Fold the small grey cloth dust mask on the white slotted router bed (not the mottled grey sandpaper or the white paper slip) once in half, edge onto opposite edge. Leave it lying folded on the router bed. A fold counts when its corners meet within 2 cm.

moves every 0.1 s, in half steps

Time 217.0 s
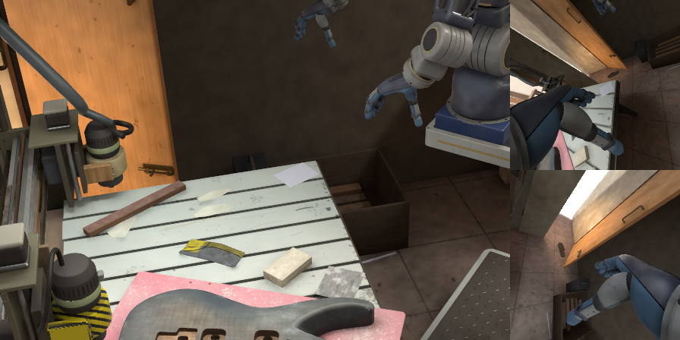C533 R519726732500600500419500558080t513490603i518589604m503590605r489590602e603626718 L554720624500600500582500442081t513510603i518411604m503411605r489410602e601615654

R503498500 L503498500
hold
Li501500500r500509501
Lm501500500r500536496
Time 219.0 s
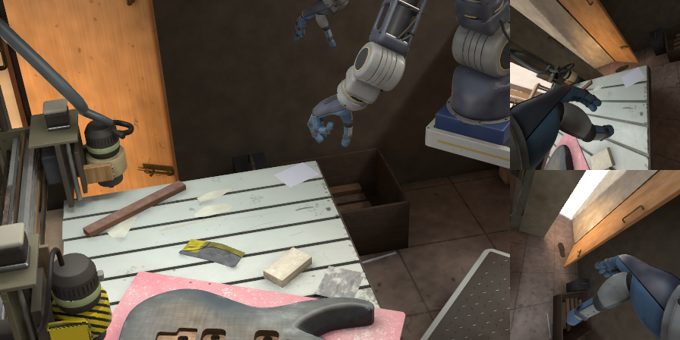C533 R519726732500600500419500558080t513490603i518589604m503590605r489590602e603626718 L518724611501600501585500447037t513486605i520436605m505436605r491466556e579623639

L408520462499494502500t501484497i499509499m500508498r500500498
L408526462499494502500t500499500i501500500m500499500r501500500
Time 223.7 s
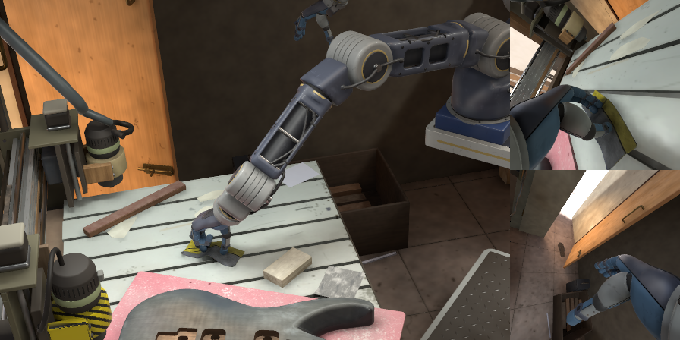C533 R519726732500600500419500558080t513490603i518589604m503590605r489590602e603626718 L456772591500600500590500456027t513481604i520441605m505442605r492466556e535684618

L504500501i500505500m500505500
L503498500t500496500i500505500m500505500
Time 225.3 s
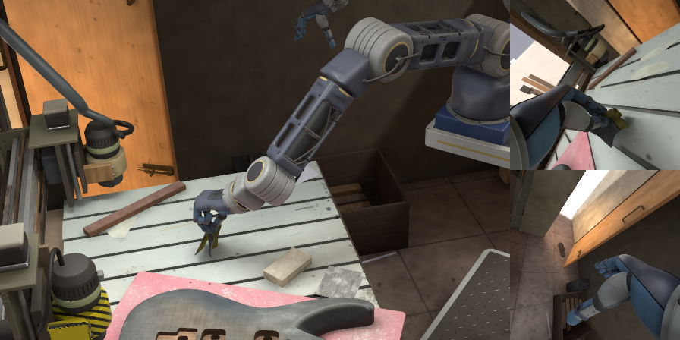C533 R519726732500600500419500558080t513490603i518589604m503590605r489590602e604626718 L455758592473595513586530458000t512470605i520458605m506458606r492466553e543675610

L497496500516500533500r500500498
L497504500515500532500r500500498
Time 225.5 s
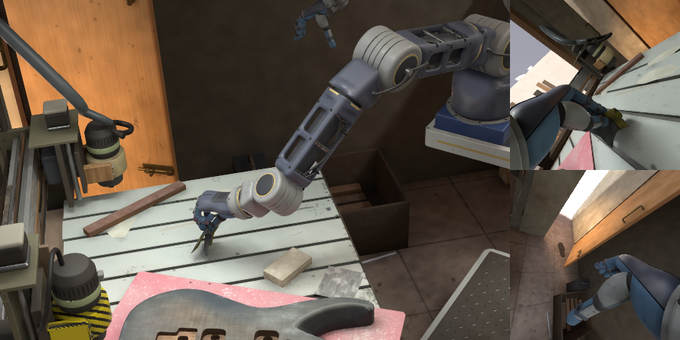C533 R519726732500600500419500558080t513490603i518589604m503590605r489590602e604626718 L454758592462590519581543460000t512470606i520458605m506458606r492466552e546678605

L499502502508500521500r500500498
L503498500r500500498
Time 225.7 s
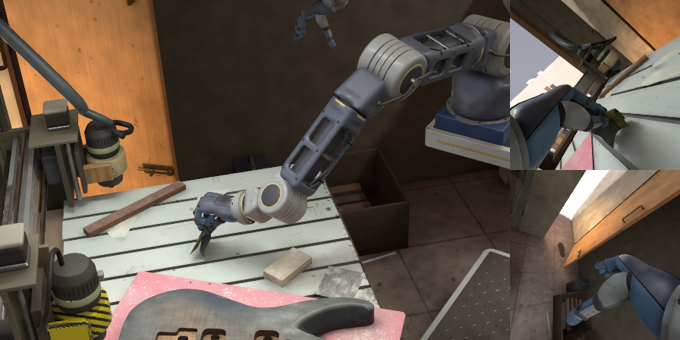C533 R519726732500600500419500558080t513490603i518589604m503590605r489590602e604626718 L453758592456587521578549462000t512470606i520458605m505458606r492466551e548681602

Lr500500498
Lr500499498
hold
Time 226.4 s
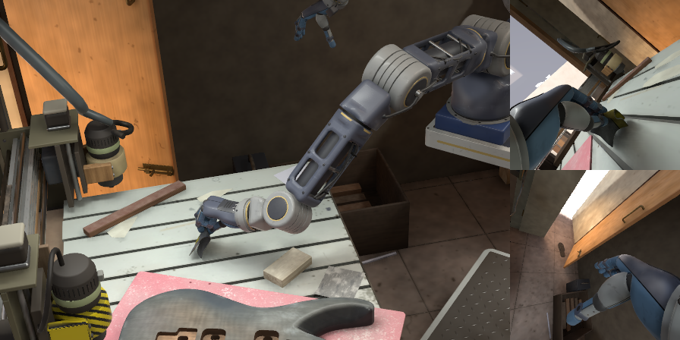C533 R519726732500600500419500558080t513490603i518589604m503590605r489590602e604626718 L454761592448581526573558464000t512469605i521459605m505458606r492465549e550685599

L514520493507500514500
L518520492500500503500i494515493r500499499
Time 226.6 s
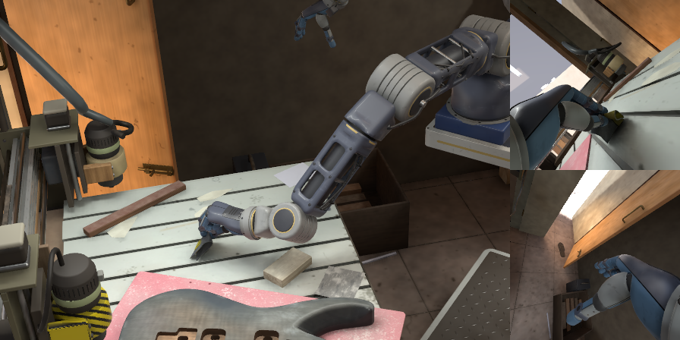C533 R519726732500600500419500558080t513490603i518589604m503590605r489590602e604626718 L455763592445579527571561465000t512469605i521460605m505458606r492464548e552689597

L521522492497500495500r500500499
L524522491495500490500
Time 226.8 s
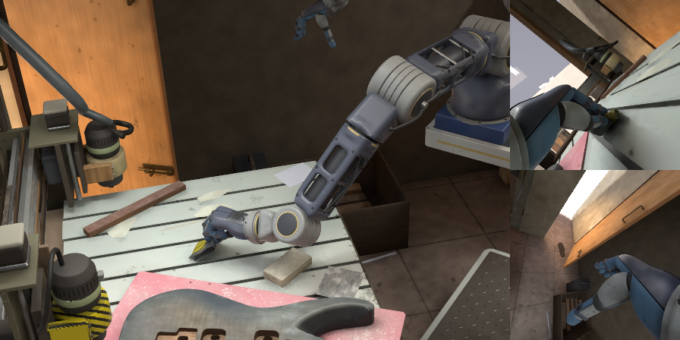C533 R519726732500600500419500558080t513490603i518589604m503590605r489590602e604626718 L457766591447581526573559464000t512469605i521460605m505458606r492464547e552690596

L525520490493500486500r500500499
L521514492492500482500
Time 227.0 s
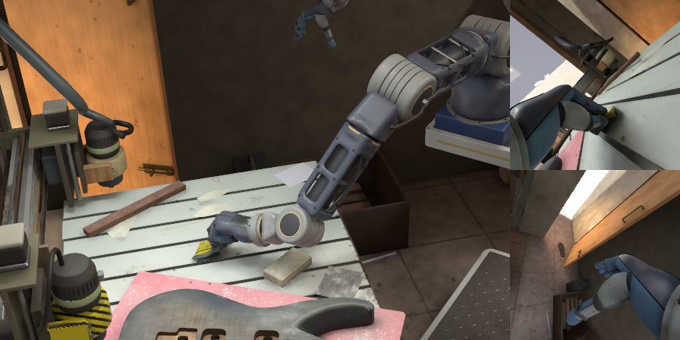C533 R519726732500600500419500558080t513490603i518589604m503590605r489590602e604626718 L460768589452584523576554463000t512469605i521460605m505458606r492464547e552689596

L515512495492500479500
L511504496489500477500t504473488i496510496m499511493r500500501
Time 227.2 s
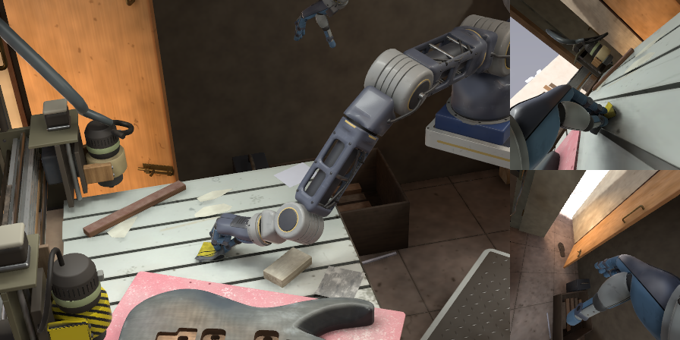C533 R519726732500600500419500558080t513490603i518589604m503590605r489590602e603626718 L461770589459589520580546461000t512469605i521460605m505458606r492464547e551687598

L511498496485500471500t502491495i499497499m500498497r500501504
L511494496485500468500t501508499i500484501m500485499r500502505
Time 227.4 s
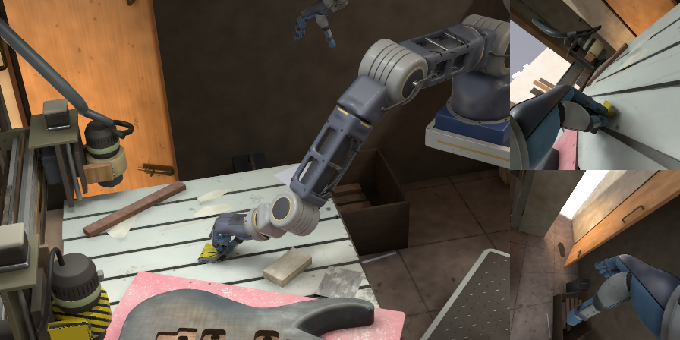C533 R519726732500600500419500558080t513490603i518589604m503590605r489590602e603626718 L463770588470594515584534459000t511468604i521457605m504456605r492465549e549683601

L511494496485500466500t501513499i499481500m501483499r500501505
L508490497485500468500t501516500i499482499m501483500r500501505
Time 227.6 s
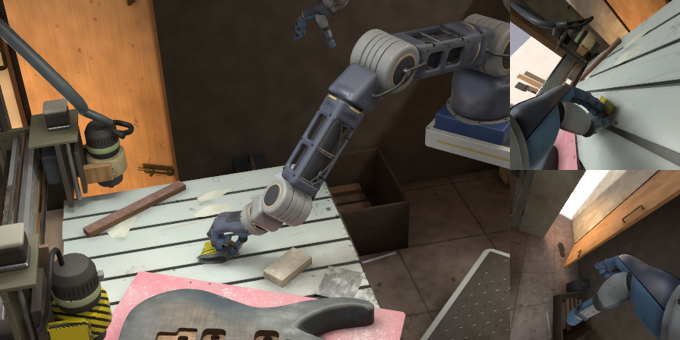C533 R519726732500600500419500558080t513490603i518589604m503590605r489590602e604626718 L464769587482598509588520457019t512476604i521445606m505444605r492465552e545679606

L503484500485500471500t500509500i499492499m500492500r500501504
L502476501488500474500t500503500i499498500m500498500
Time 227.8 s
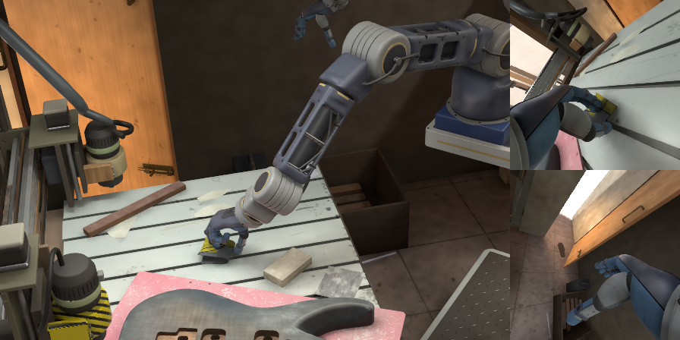C533 R519726732500600500419500558080t513490603i518589604m503590605r489590602e604626718 L464768587492600504590509456030t513482604i520439605m505439605r492466555e542677611

L499466502490500481500
L499466502494500489500
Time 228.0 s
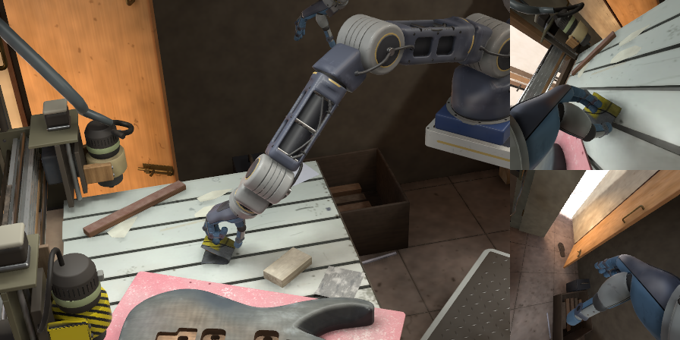C533 R519726732500600500419500558080t513490603i518589604m503590605r489590602e604626718 L464764587499600501590502456030t513482604i520440605m505440605r492466555e540674615

L497472503497500495500t500499500
L499480502
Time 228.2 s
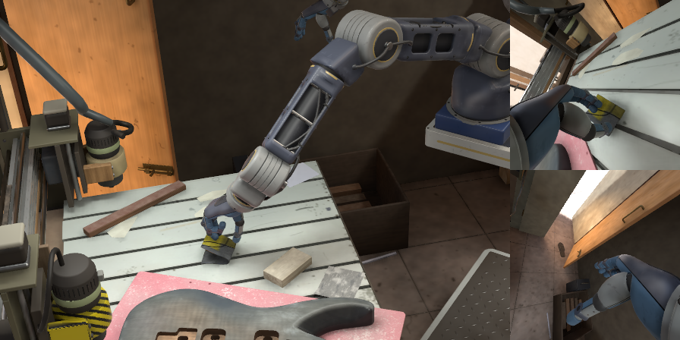C533 R519726732500600500419500558080t513490603i518589604m503590605r489590602e604626718 L464762587500600500590500456029t513481604i520440605m505440605r492466555e539673617

L500488500
L502492501
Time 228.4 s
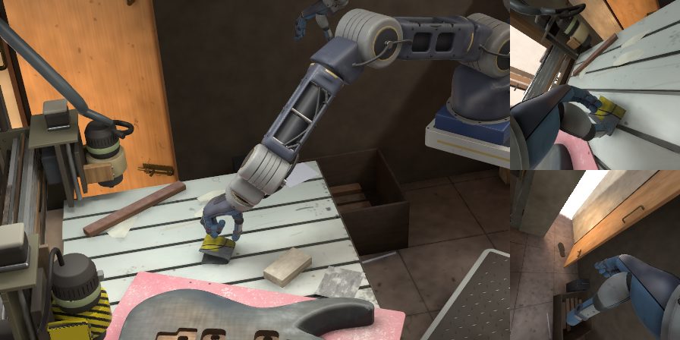C533 R519726732500600500419500558080t513490603i518589604m503590605r489590602e604626718 L464761587500600500590500456029t513481604i520440605m505440605r492466555e539672617

hold
hold
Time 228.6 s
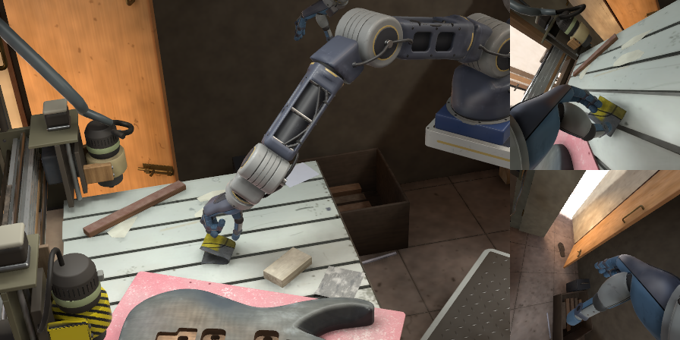C533 R519726732500600500419500558080t513490603i518589604m503590605r489590602e604626718 L464761587500600500590500456029t513481604i520440605m505440605r492466555e539672617

hold
hold
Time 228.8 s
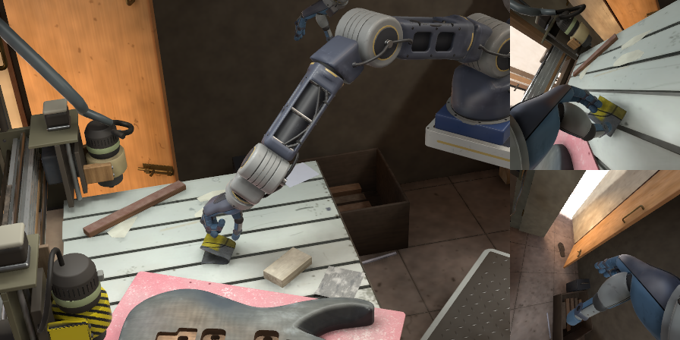C533 R519726732500600500419500558080t513490603i518589604m503590605r489590602e604626718 L464761587500600500590500456029t513481604i520440605m505440605r492466555e539672617

L517510505500488497500
L533522511498476496500
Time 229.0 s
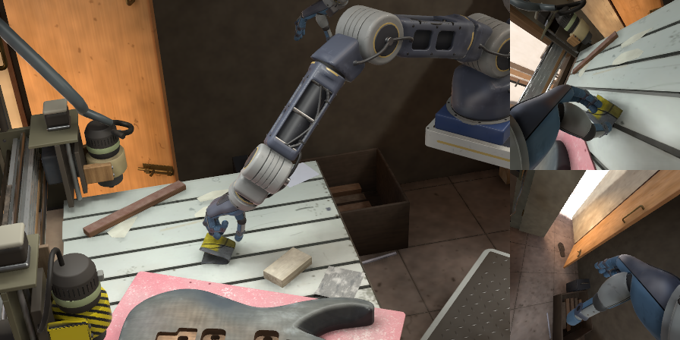C533 R519726732500600500419500558080t513490603i518589604m503590605r489590602e604626718 L466762588502600500592498462029t513481604i520440605m505440605r492466555e540671618

L535530512498470496500
L527534508498472493500
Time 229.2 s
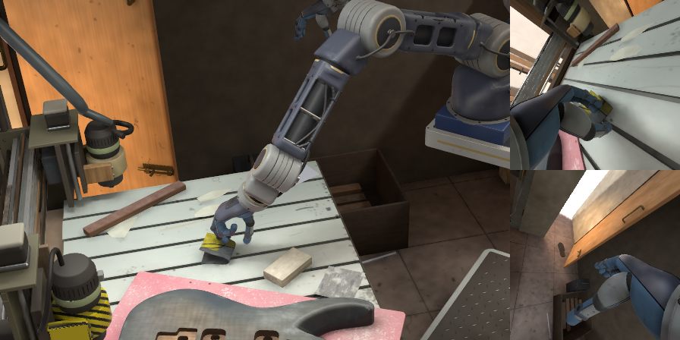C533 R519726732500600500419500558080t513490603i518589604m503590605r489590602e604626718 L470766589504600499596496473029t513481604i520440605m505440605r492466555e541667619

L516534503498484496500
L507528501498494499500
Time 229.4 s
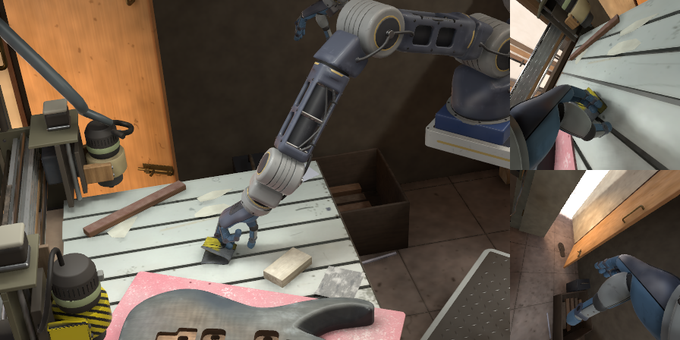C533 R519726732500600500419500558080t513490603i518589604m503590605r489590602e604626718 L471770589505600499597495477029t513481604i520440605m505440605r492466555e540668619

L506522500
L502518501
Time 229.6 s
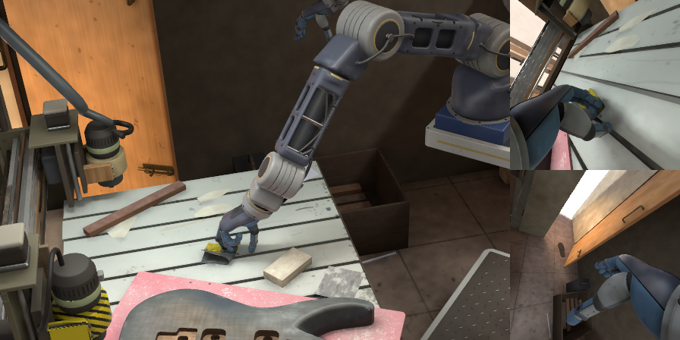C533 R519726732500600500419500558080t513490603i518589604m503590605r489590602e604626718 L471772589505600499597495478028t513481604i519441605m505441604r492466555e540669618

L503514500m500500501
L506512500
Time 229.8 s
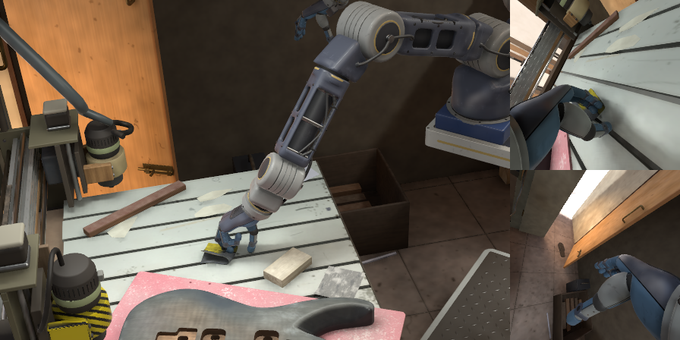C533 R519726732500600500419500558080t513490603i518589604m503590605r489590602e603626718 L470772589504600499597496478026t513481604i519442604m505442604r492466555e540669618

Li501498501m500498502
Li501497501
Lm500497502
Li501496502
Lm500496502
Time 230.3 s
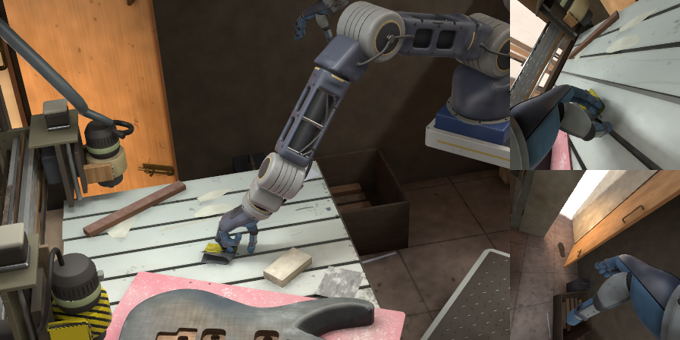C533 R519726732500600500419500558080t513490603i518589604m503590605r489590602e603626718 L470772589504600498597496478026t513481604i520442605m505442605r492466555e540669618

L507508501i501495502
L507492501
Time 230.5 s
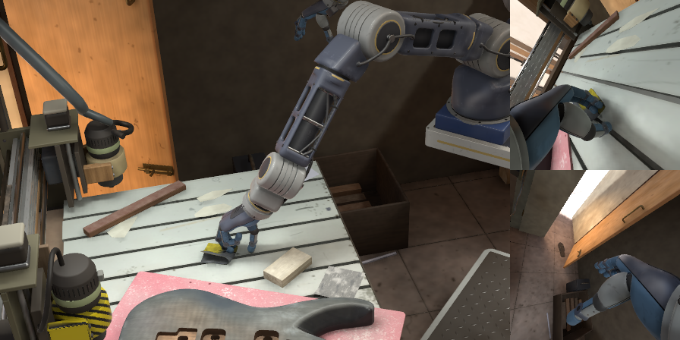C533 R519726732500600500419500558080t513490603i518589604m503590605r489590602e603626718 L471771589504600499597496478028t513481604i520441606m505441606r492466555e540669618

L504474498m500496501
L499470486
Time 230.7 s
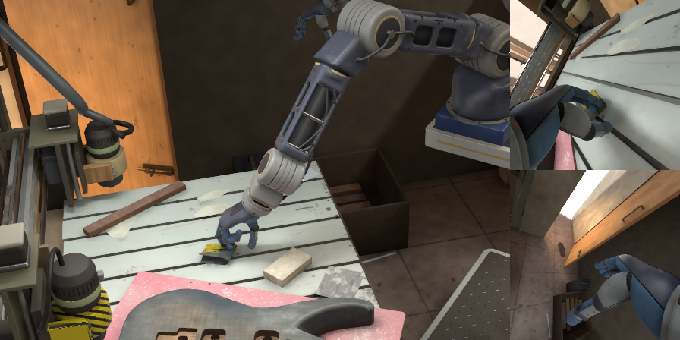C533 R519726732500600500419500558080t513490603i518589604m503590605r489590602e603626718 L471768589505600499597495478031t513481604i521438607m505438606r492466555e541668619

L496476475i500501499m500501499
L494494471i499502499m500502499
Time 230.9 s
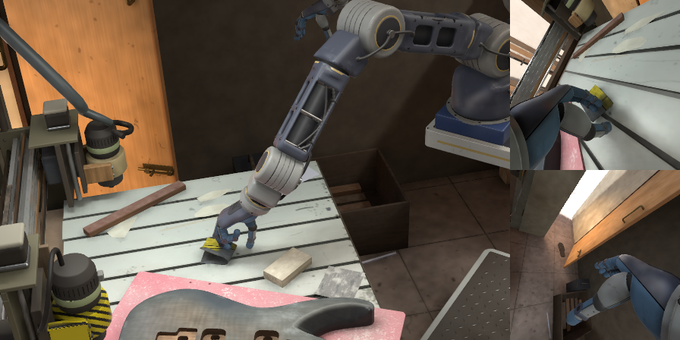C533 R519726732500600500419500558080t513490603i518589604m503590605r489590602e604626718 L470767586505600498597495478030t513481604i521439606m505438606r492466555e540668619

L495508472i499502499m500502499
L500518482
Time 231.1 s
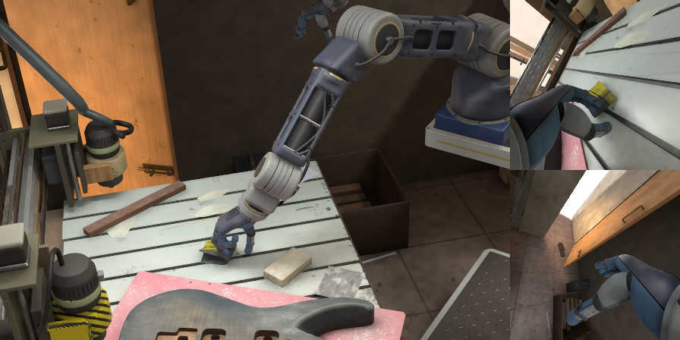C533 R519726732500600500419500558080t513490603i518589604m503590605r489590602e604626718 L469768583505600499597495478029t513481604i520440606m505440605r492466555e540671618

L504522493m500501500e493520496
L503522500
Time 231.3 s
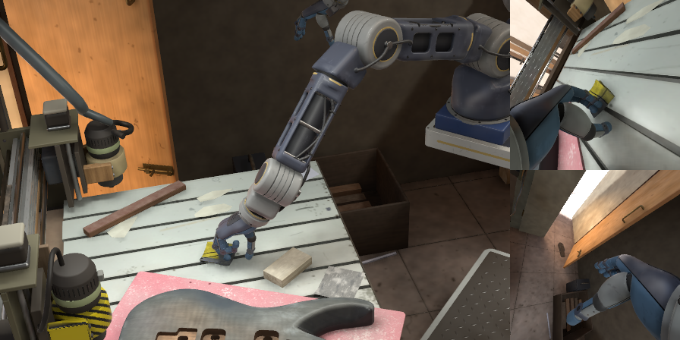C533 R519726732500600500419500558080t513490603i518589604m503590605r489590602e604626718 L469771583505600499597495477028t513481604i520440605m505440605r492466555e539673617

L502518501
L504514501
